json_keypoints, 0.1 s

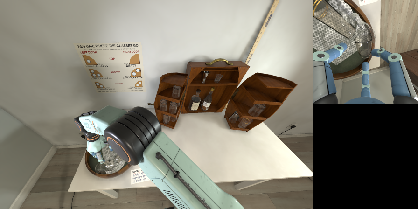R 305 501 159, -24 -2 -97, -78 60 18, 55, tips 0 -58 146, 21 12 147, -21 12 146. Base. Head -3 43. Camera 53 206 784, 73 -4 -68, -5 -100 0
{"arm": {"points": [334.1, 503.9, 275.4, 334.1, 478.7, 152.1, 275.5, 523.8, 165.9], "thumb": [0.0, -57.9, 146.5], "index": [21.4, 12.2, 147.0], "middle": [-21.2, 12.0, 146.4]}, "base": [0.0, 0.0, 0.000], "head": [-0.050, 0.749]}

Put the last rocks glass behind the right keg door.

{"arm": {"points": [313.8, 540.3, 259.2, 320.1, 513.9, 136.4, 251.2, 541.2, 150.2], "thumb": [0.0, -58.4, 146.8], "index": [20.6, 12.5, 146.8], "middle": [-21.3, 12.0, 146.4]}}
